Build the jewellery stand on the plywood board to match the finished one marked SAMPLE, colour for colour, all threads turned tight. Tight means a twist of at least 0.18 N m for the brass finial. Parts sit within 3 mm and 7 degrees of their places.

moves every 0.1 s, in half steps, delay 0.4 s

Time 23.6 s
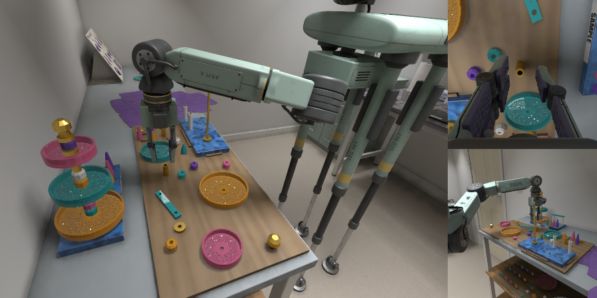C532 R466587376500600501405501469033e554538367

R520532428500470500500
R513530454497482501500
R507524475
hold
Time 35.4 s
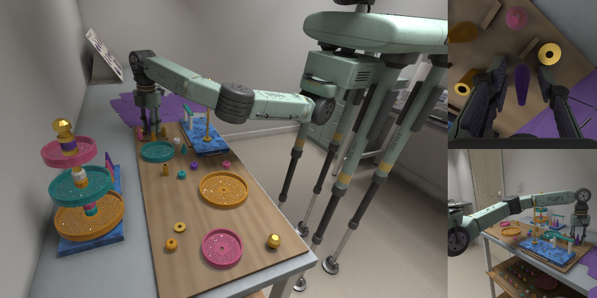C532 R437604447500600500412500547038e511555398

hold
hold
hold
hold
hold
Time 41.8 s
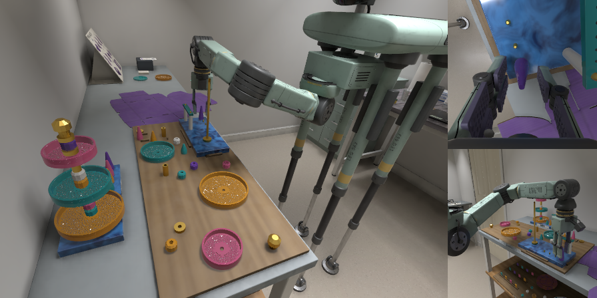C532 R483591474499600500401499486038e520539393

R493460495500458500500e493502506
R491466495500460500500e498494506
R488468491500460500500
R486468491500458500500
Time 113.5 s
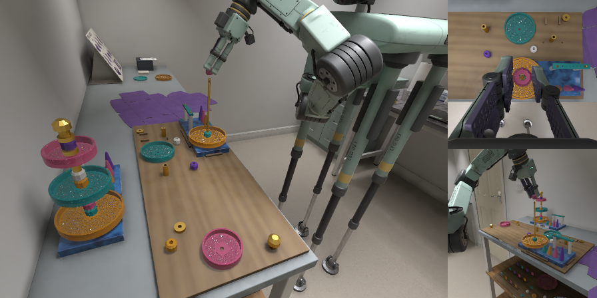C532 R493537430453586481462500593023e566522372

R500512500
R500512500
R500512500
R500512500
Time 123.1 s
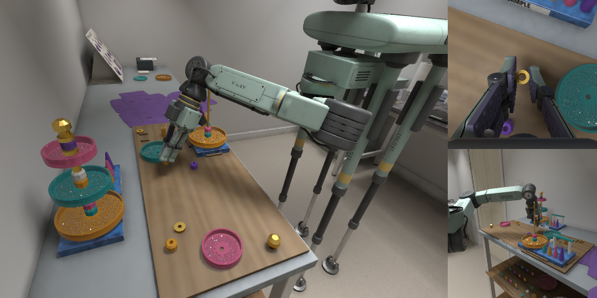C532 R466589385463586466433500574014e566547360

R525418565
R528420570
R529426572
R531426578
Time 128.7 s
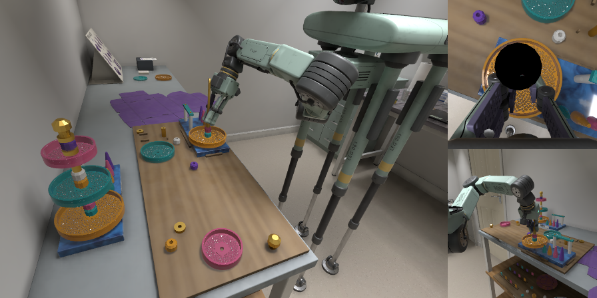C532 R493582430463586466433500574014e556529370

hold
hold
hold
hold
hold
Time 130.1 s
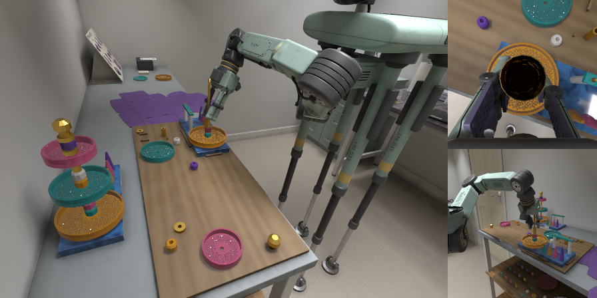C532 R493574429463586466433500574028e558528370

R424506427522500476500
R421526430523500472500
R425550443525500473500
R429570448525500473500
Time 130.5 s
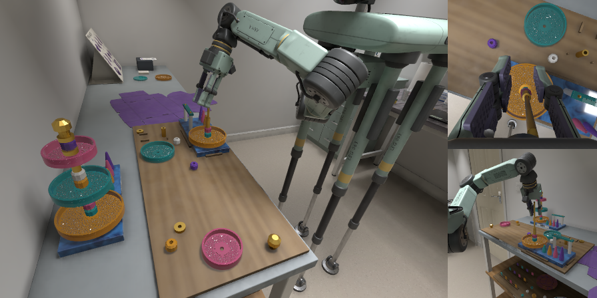C532 R485562420468590471433500574028e560528370

R444588462522500476500e456544505
R457600471518500479500e469536503
R472604483513500488500e480540497
R484596490507500494500e490540492
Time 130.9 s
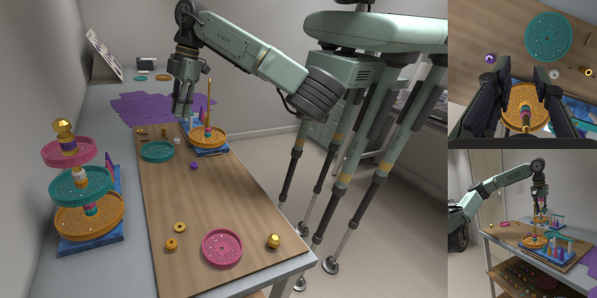C532 R470568407486598488433500574028e552536369

R492574497e497536490
R498548499e498526493
R500524500e501510496
hold
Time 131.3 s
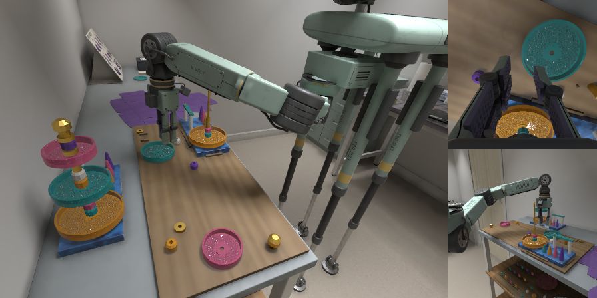C532 R462588401500600500433500574028e544545369

hold
hold
hold
R500508500
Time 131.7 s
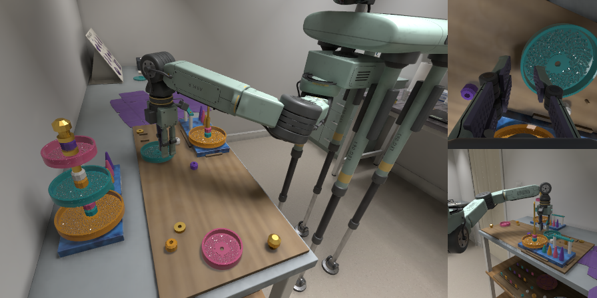C532 R461596401500600500433500574028e544550368

R500516500
R500524500
R500526500
R500522500
R500514500
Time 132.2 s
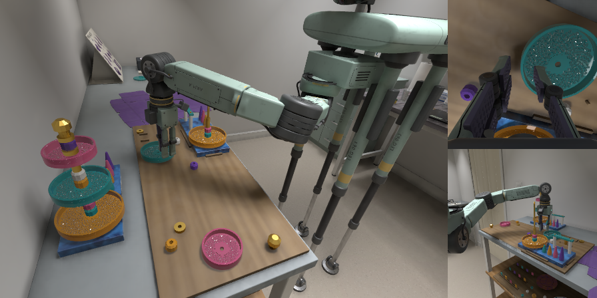C532 R461597401500600500433500574028e544550368

hold
hold
hold
hold
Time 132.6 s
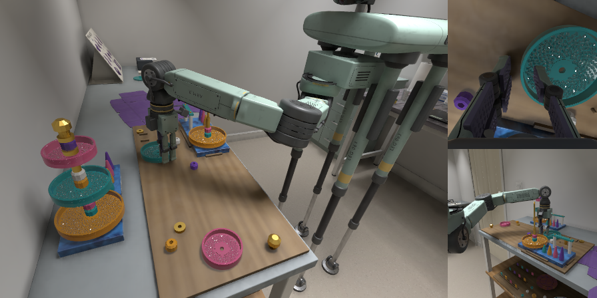C532 R461602401500600500433500574028e544553367

hold
R500500500500500500472
hold
hold
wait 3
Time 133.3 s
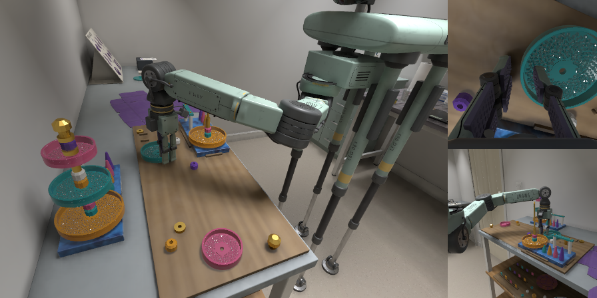C532 R461602401500600500433500574025e544553367

hold
hold
R501492498
R502480494
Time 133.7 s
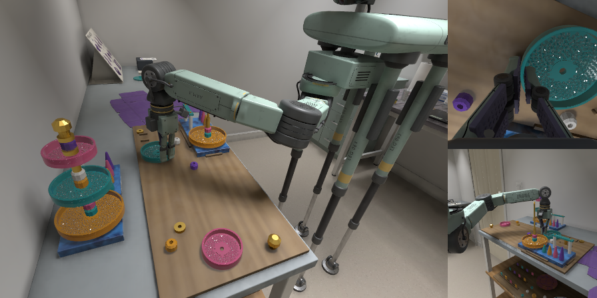C532 R461602401500600500433500574004e544553367

R506456485
R512430474
R521410467
R526398463
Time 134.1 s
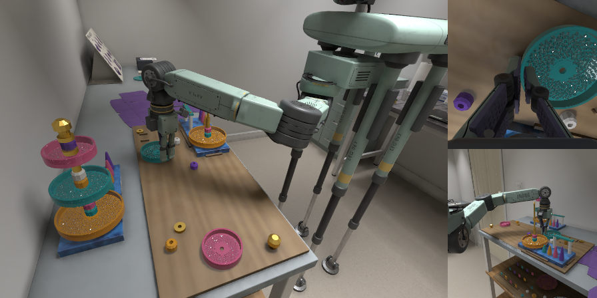C532 R461601401500600500433500574004e544553367

R533394463
R539396470
R546398479
R552396487
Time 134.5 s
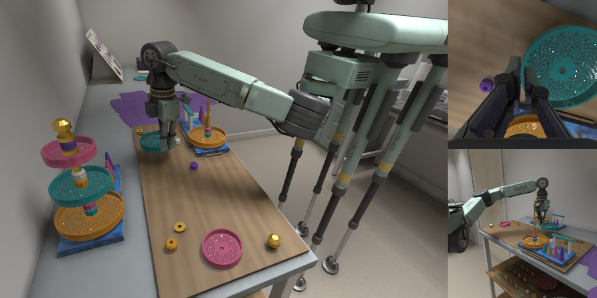C532 R464587395500600500433500574004e547547367

R559400501
R565406515
R570414530
R571422543e546448515
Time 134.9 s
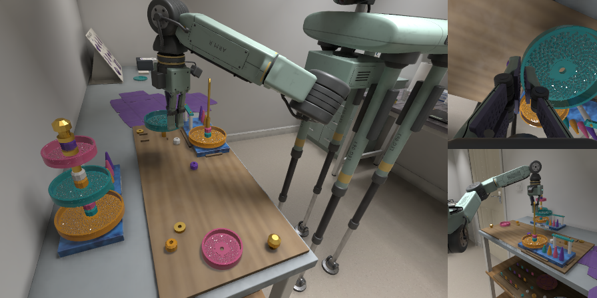C532 R473565389499600500433500574004e554537368

R571434562e546446519
R565450579e535454519
R554470590e522468516
R541490596e509474516
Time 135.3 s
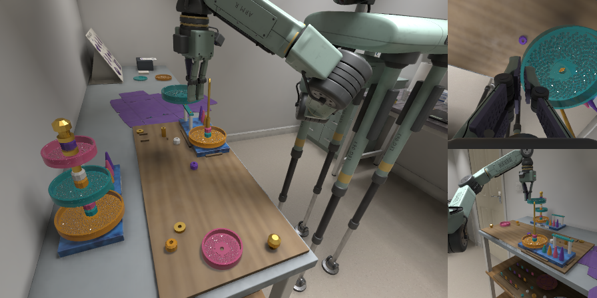C532 R486546393499600500433500574004e562528369

R527504582
R514514561
R505512532
hold
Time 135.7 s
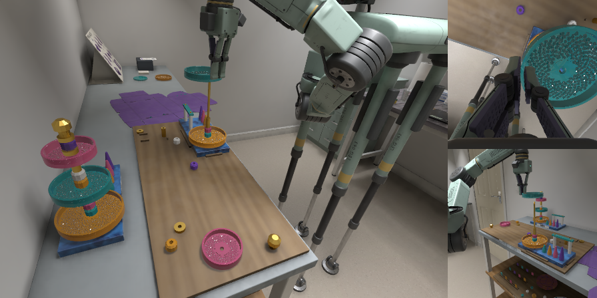C532 R499537409499600499433500574003e570518373

R499502504
hold
hold
hold
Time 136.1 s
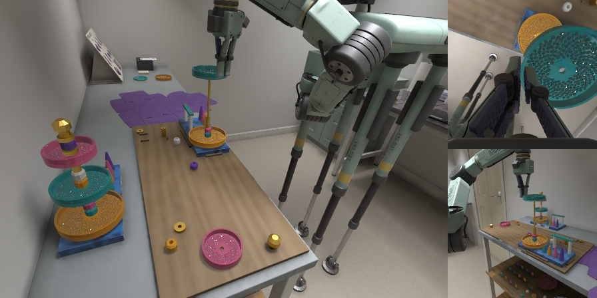C532 R502539420500600499433501574003e570516375

R501502498
R503506499501498503500
R502510501
R502512501
R500512500
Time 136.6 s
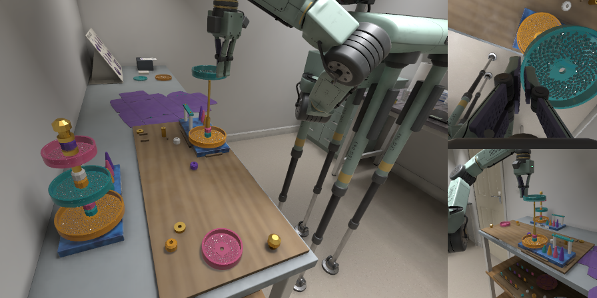C532 R502539420500600500433500574003e569516375

R500512500
R498512499
R498512499
R498512499
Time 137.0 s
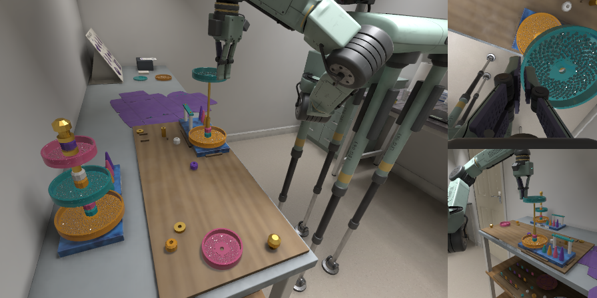C532 R502541420499600500432499574003e570517374

R501510498
R503504499
hold
R501500503
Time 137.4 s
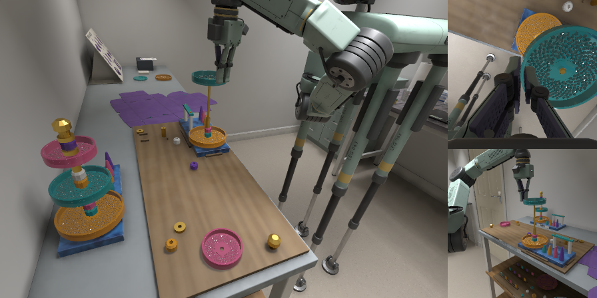C532 R502544420499600500433499574004e570518373

hold
R499502502
R497502501
R498504499
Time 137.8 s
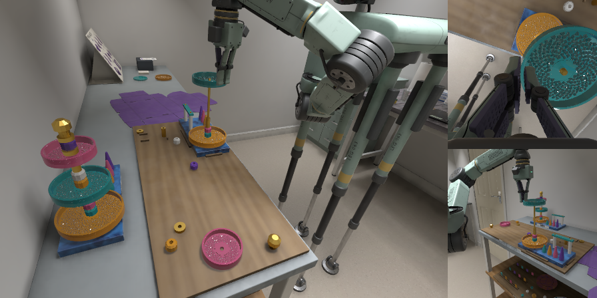C532 R502544420499600500432499574003e571519372

R501506498
hold
hold
hold
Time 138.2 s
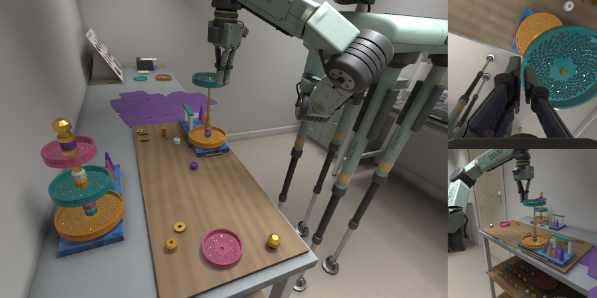C532 R502545420499600500432499574003e570519372

R499514502
R499532502
R500556500
R500574500e508530479
R500588500e508534477
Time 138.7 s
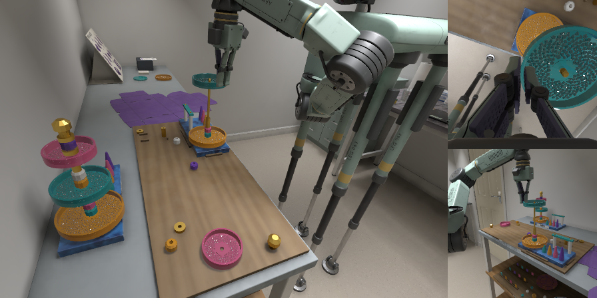C532 R502546420499600500432499574003e571520372

R500588500e506534479
R500574500e504530482
R500558500e503524486
R502538501e503518491
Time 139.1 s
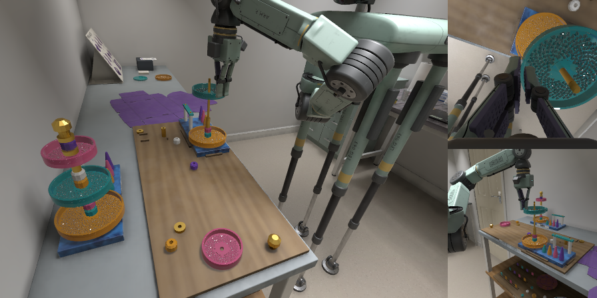C532 R502556420499600500432499574003e571524369

R501522498e502510494
R500508500
R500502500
hold
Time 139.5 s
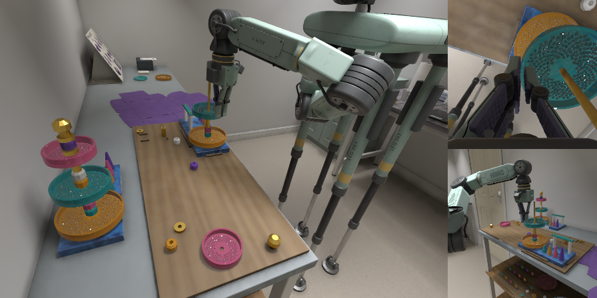C532 R502572420499600500432499574003e572530365

hold
R500500500500500500534
hold
hold
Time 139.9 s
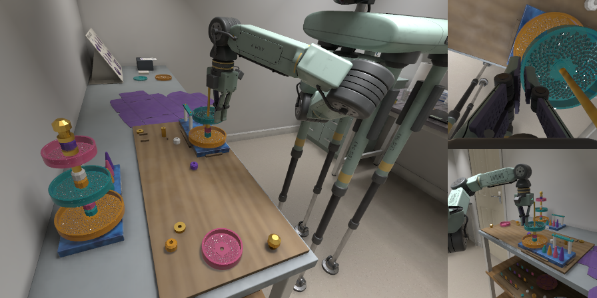C532 R502575420499600500432499574003e572531365

hold
hold
hold
hold
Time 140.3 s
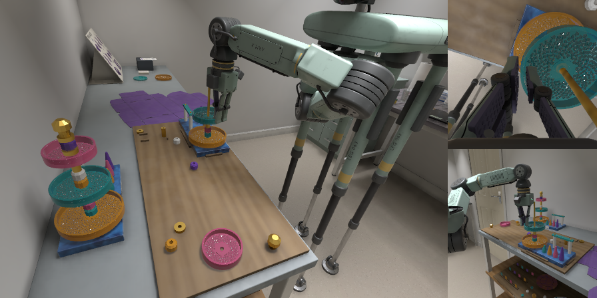C532 R502575420499600500432499574013e572531365

hold
R500494500
R499482497
R495474483
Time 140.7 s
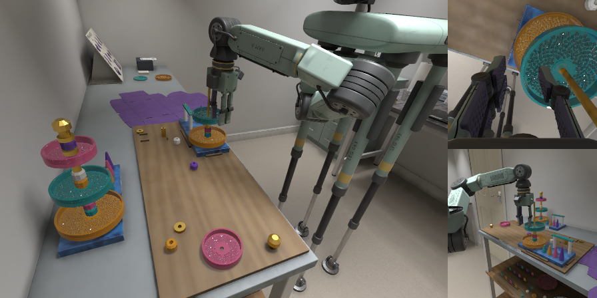C532 R502575420499600500432499574040e572531365

R490474462
R486484433499500502500
R482498410496498505500
R477510394491494507500
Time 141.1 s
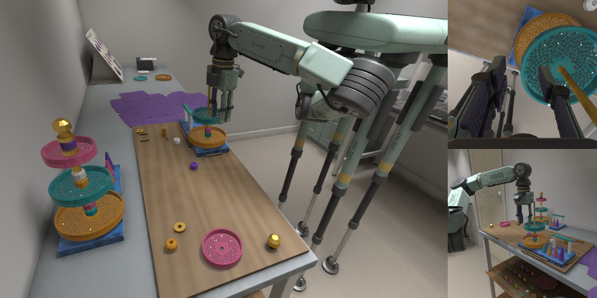C532 R502573420499600500432499574040e572531365

R475518388488490510500e536514490
R474522390484488513500
R475526388482486515500
R476528391481486516500
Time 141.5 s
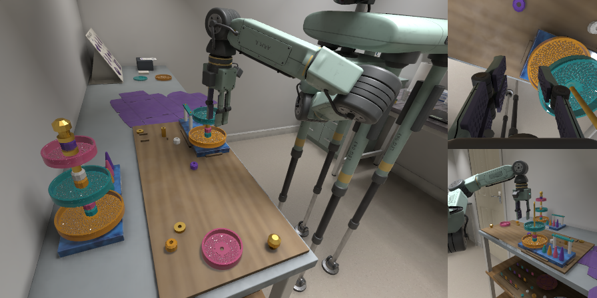C532 R499570405497600499432499573040e575533363

R475530388480484518500
R476530391479484518500
R476532393477484515500
R476534391478486513500
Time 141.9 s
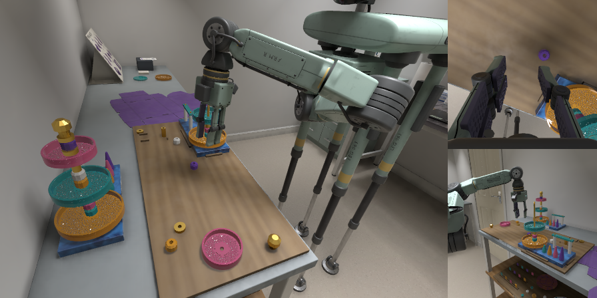C532 R493575383489599488426500567040e582536361

R476534393480486514500
R476536391480488514500
R476536393481488512500
R478538398486490510500
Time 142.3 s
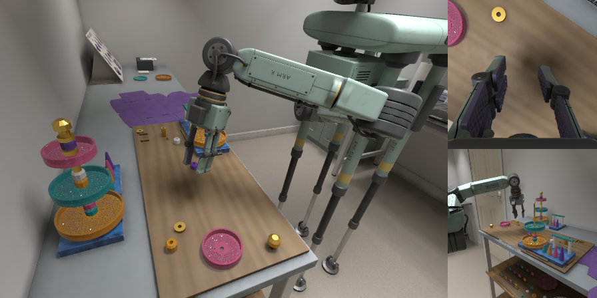C532 R489581360480594473419500559040e587541359

R479536407492494505500
R482532423494498504500
R486524446
R493514472
